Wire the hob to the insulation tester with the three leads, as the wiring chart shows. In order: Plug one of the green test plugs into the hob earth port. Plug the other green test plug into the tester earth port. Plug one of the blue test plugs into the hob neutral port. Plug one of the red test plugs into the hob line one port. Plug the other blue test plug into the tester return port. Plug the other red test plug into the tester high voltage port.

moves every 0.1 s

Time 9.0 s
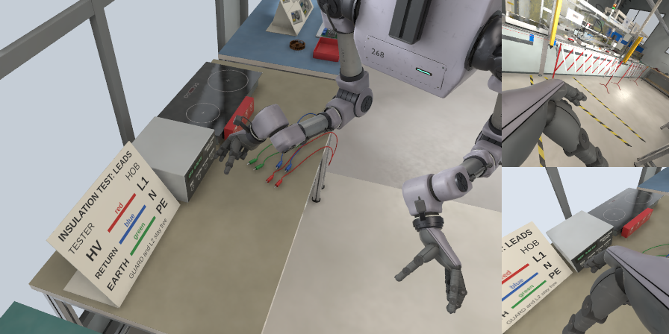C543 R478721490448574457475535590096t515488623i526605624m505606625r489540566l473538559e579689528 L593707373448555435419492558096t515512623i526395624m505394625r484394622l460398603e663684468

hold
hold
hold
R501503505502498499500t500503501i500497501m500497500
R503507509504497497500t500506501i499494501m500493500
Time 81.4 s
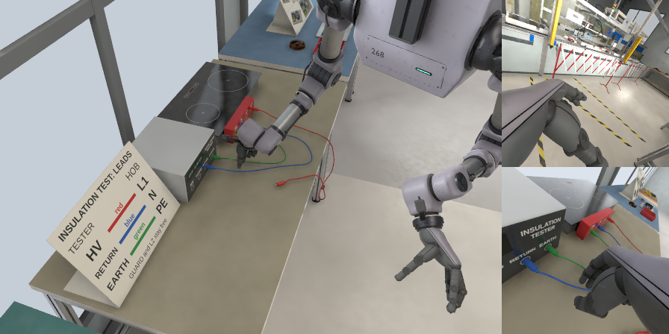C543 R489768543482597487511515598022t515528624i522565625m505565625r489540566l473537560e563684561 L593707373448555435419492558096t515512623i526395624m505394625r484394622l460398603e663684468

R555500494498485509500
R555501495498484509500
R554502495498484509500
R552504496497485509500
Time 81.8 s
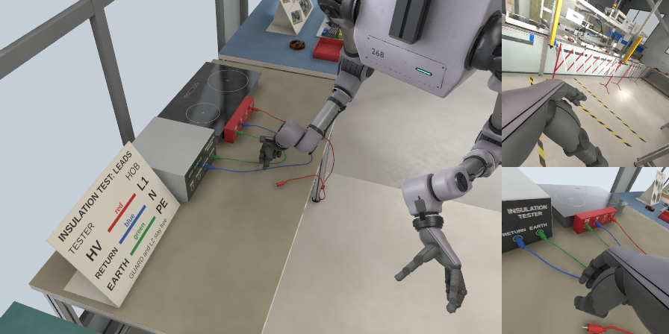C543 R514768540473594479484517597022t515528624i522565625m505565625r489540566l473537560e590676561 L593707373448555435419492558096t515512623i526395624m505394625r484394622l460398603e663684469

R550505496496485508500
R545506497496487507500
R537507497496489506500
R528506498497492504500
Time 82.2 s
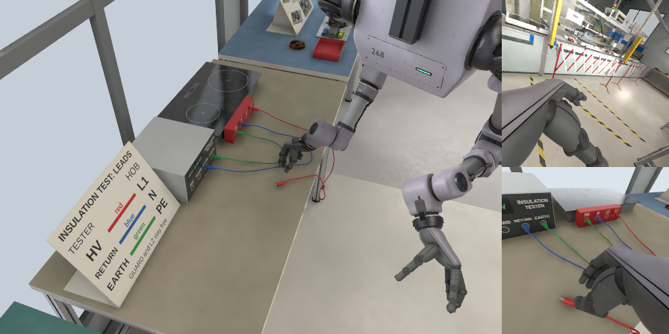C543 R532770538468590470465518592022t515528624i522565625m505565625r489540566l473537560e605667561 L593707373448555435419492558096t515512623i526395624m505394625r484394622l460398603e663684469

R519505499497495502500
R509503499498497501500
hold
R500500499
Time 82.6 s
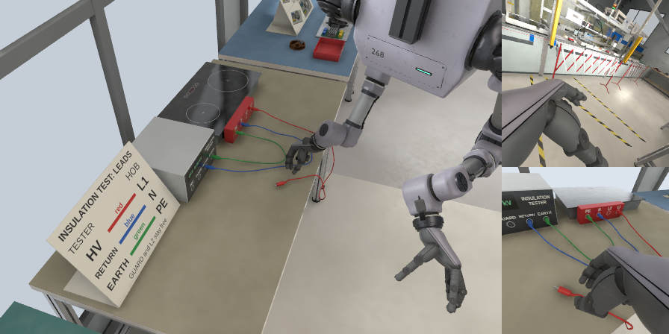C543 R537771537468588466460519589022t515528624i522565625m505565625r489540566l473537560e607665561 L593707373448555435419492558096t515512623i526395624m505394625r484394622l460398603e663684468

hold
R500501500500500499500
R496502499503500497500
R493503497505500495500
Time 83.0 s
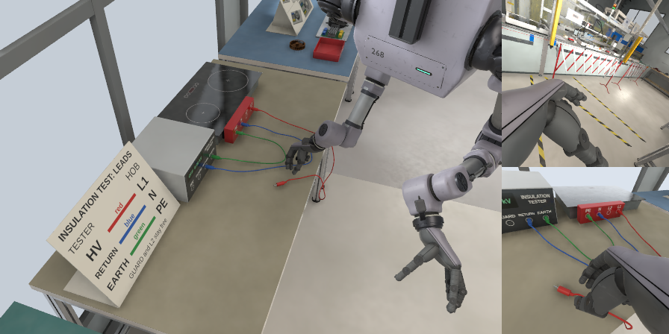C543 R537772537469589468460519590022t515528624i522565625m505565625r489540566l473537560e606666561 L593707373448555435419491558096t515512623i526395624m505394625r484394622l460398603e663684468

R490505494508500492500
R489507494510500489500
R487510492511500487500
R488513493511500487500
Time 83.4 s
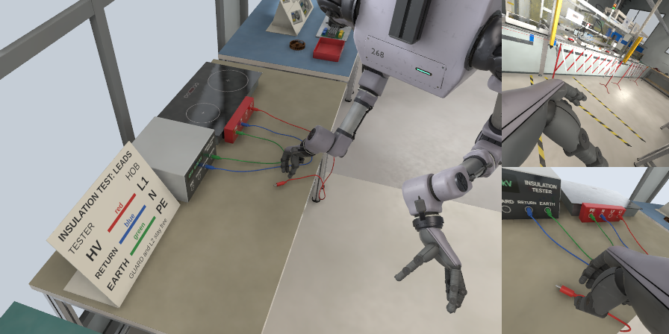C543 R533775535483596479462513592022t515528624i522565625m505565625r489540566l473537560e602672555 L593707373448555435419492558096t515512623i526395624m505394625r484394622l460398603e663684468

R489516494510500488500
R491519495508501491500
R494521496506501494500
R497521498503500496500
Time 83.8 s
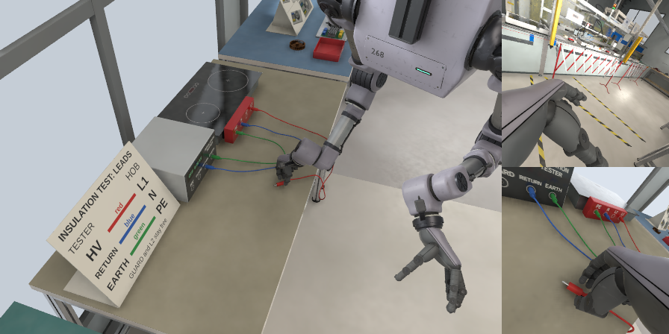C543 R530783533496599490464508593022t515528624i522565625m505565625r489540566l473537560e593680548 L593707373448555435419492558096t515512623i526395624m505394625r484394622l460398603e663684469

R499516500
R499511500501500499500
Ri500503501
R502509497i500505502m500505503
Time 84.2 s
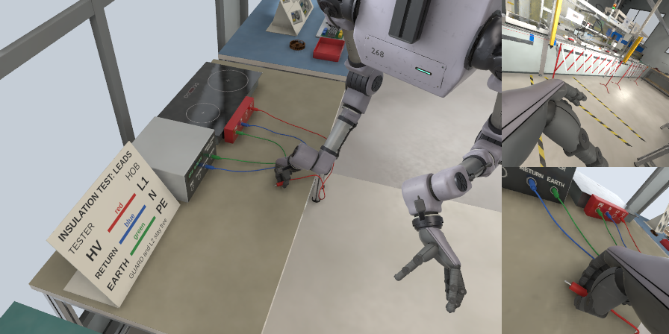C543 R529786534498600493464505593018t515528624i522561624m505561623r489540566l473537560e590682546 L593707373448555435419491558096t515512623i526395624m505394625r484394622l460398603e663684469

Ri501506502m500506503
Ri501507502m500507503
Rt500502500i500505502m500504503
Rt500505500i500501502m500499502
R501509497i500500502
Rt500506500i500500502m500498502
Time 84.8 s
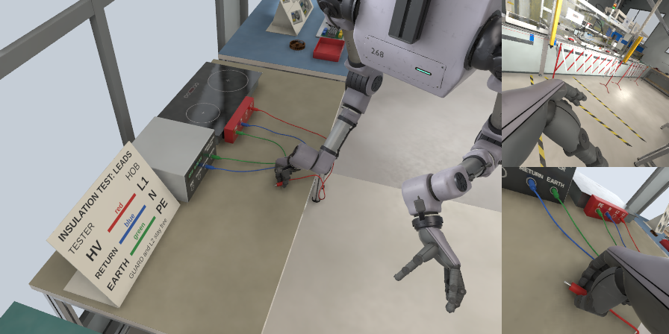C543 R529786535498600493464505593015t515530625i522559624m505559624r489540566l473537560e590682546 L593707373448555435419491558096t515512623i526395624m505394625r484394622l460398603e663684469

Rt500507499i500499501m500498501
Rt500507499i500498501m500497501
Rt500505500i500497501m500497501
Rt500503499i500502501m500502501
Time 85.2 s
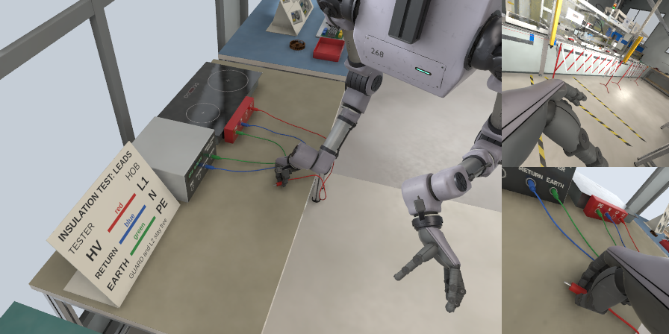C543 R529786535497600494464505593010t515532625i521557625m505556625r489540566l473537560e590682546 L593707373448555435419491558096t515512623i526395624m505394625r484394622l460398603e663684469

Rt501513496i500498499m500498499r500500499l500500499
Rt502523492i500493497m500494497r500500497l500500497
Rt503528488i499489496m500490495
Rr500500497l500500497
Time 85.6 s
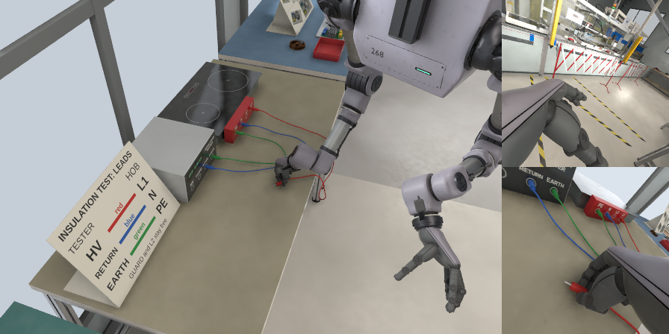C543 R529786535497600494464505593007t514535624i521558624m505557624r489540563l473537557e590682546 L593707373448555435419491558096t515512623i526395624m505394625r484394622l460398603e663684468

Rt504526489r500500497l500500498
Rl500500498
Ri499489496r500500497l500500498
hold
Rr500501497l500501498
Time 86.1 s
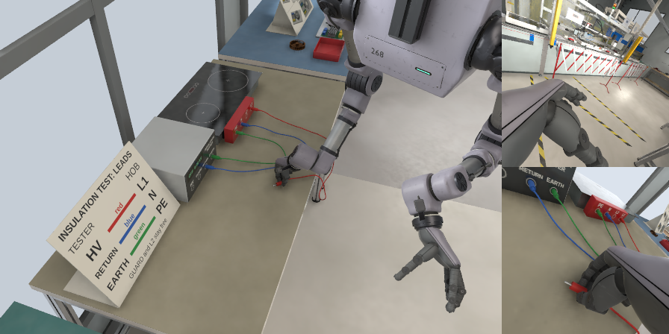C543 R529786535497600494464505593006t514536624i521558624m505557624r489540559l473537554e590682546 L593707373448555435419491558096t515512623i526395624m505394625r484394622l460398603e663684468

hold
R503508495
R501500494497502499500r500501499l500501499
R499491494495504498500
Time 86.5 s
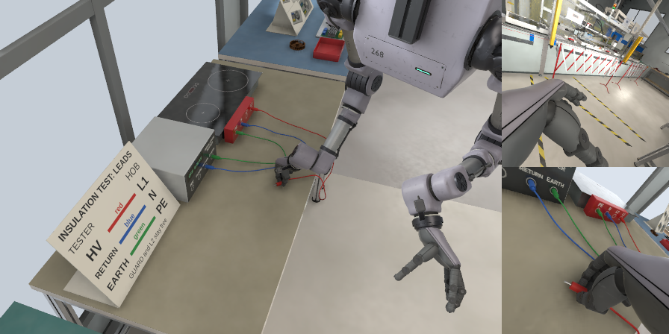C543 R529786534498600492465506593006t514536624i521558624m505557624r488541557l473539552e590682546 L593707373448555435419491558096t515512623i526395624m505394625r484394622l460398603e663684468

R490481494493507498500
R480475495492509498500t503519493i499491497m500493497r500501499l500501499
R472477491490511497500m500492497
R467482488488513497500
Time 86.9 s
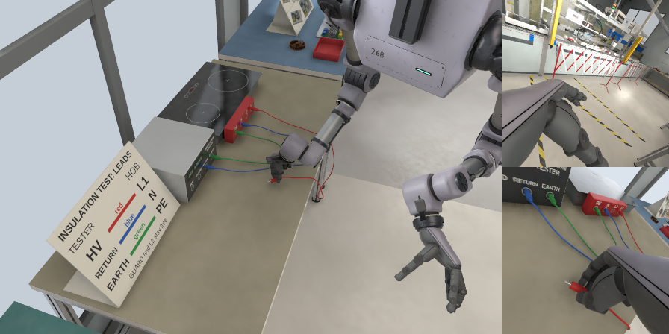C543 R522777530499598481477519596007t515536624i521559625m505557624r488542556l472540551e587682551 L593706373448555435419491558096t515512623i526395624m505394625r484394622l460398603e663684468

R462487486488514498500t503522492i499489497m500490496
R459491485488514498500t503519493i499490497m500492496
R457496485487514499500t503520493m500491496
R455499486487514499500
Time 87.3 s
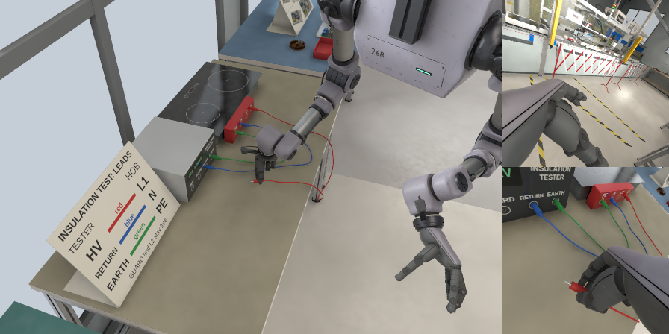C543 R505773524495593464498536593007t515536624i521559625m505557625r488543556l472540551e572685556 L593706373448555435419491558096t515512623i526395624m505394625r484394622l460398603e663684468

R455501486488514500500t503523491i499488496m500490496
R451503485488514501500t503526489i499487495m500488494
R451506486488514502500t503527489i499486495m500487494
R452508489488513502500
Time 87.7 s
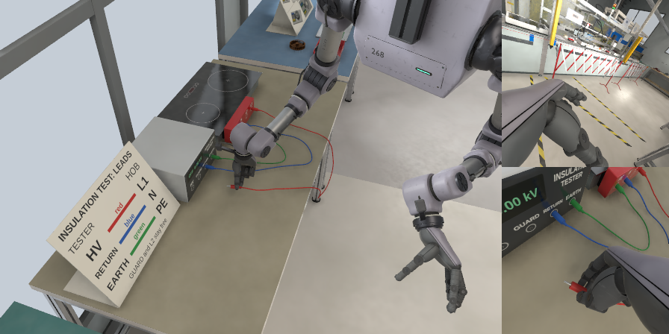C543 R485774517485585450515552584006t514536624i521559625m505557625r488543556l472540551e554686555 L593706373448555435419491558096t515512623i526395624m505394625r484394622l460398603e663684468

R460509492490511502500
R466509495492509502500
R476509498494507502500
R483507501496505501500
